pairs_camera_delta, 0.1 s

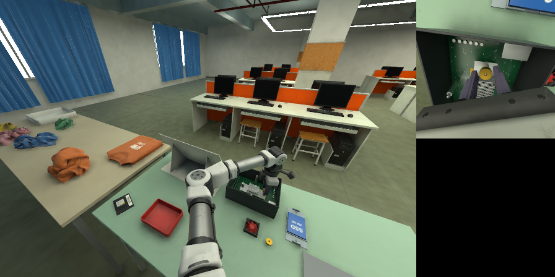R 299 266 723, 0 86 51, -13 51 -85, 31. Base. Camera 671, 0 -86 -51

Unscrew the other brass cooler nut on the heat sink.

position x=+0 y=+0 z=+0 rotation rx=+0.0 ry=+27.0 rz=+16.3 | base forward=+0 left=+0 turn_left=+0.0
